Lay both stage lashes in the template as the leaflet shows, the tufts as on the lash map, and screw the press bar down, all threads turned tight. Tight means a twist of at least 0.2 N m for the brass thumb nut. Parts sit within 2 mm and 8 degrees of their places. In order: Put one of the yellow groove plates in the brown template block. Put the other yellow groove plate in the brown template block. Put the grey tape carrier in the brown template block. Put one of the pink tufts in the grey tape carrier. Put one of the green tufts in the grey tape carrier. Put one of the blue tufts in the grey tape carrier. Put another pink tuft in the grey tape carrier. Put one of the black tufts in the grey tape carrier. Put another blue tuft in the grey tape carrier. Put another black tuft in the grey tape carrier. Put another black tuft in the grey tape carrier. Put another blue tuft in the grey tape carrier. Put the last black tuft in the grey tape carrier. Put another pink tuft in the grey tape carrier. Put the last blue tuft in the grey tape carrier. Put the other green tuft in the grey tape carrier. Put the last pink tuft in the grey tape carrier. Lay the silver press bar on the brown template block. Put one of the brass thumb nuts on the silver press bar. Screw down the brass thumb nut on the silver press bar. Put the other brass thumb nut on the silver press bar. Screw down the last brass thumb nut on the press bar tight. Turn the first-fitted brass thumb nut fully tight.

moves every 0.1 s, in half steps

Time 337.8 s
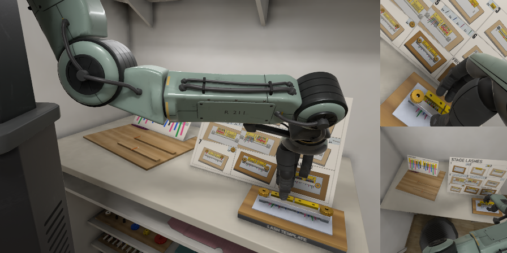C519 R559577368501600502540498592034t519530649i531582650m508583650r487548579e463512347

R579498455500492500500
R569498461500494500500
R557500468500496500500
R544502475499498497500
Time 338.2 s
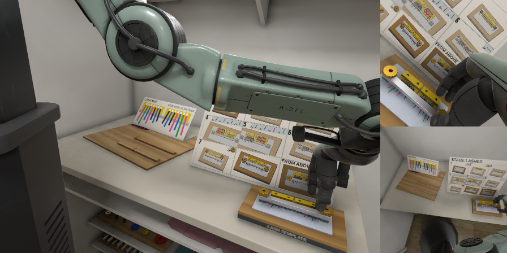C519 R573577360500600502535498594034t519530649i531582650m508583650r487548579e483501342

R529508483499498497500
R516512490
R506508496
hold
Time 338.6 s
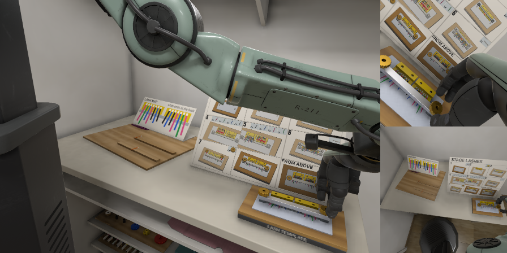C519 R577579358501600502535498594034t519530649i531582650m508583650r487548579e490496340

hold
hold
hold
R500508500
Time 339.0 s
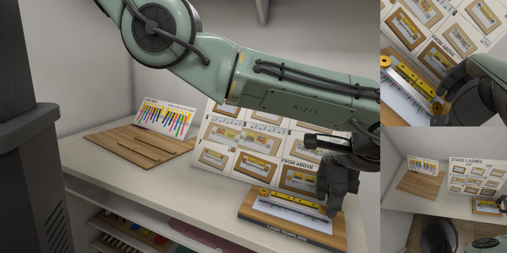C519 R576579358501600502535498594034t519530649i531582650m508583650r487548579e489497340

R498516499
R497516501
R499514502
R500510500
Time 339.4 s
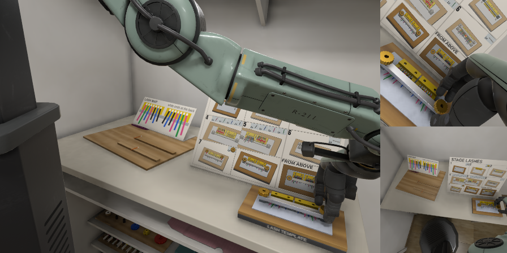C519 R576583358501600502535498594034t519530649i531582650m508583650r487548579e491496340

R500508500
hold
R500500500
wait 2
Rt500505500i500497500m500497500
